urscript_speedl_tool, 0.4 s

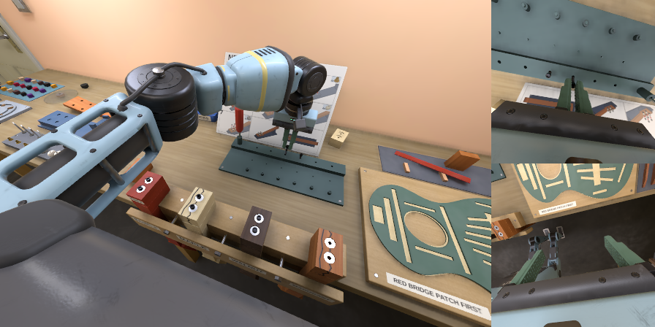R 403 144 -38, 0 100 0, 94 0 -34, 110. L 134 379 423, -1 100 -1, -94 -1 35, 9. Base. Head 20 48. Camera 446, 0 74 67, 100 0 0

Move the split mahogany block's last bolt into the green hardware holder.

speedl(in_tool([0.000, 0.000, 0.000, 0.00, 0.00, 0.00]), a=5) # right
rq_move(0) # right
speedl(in_tool([-0.001, 0.001, 0.017, 0.00, 0.00, 0.00]), a=5) # left
rq_move(255) # left
set_base([0.000, 0.000, 0.000])
set_head([0.00, 0.00])
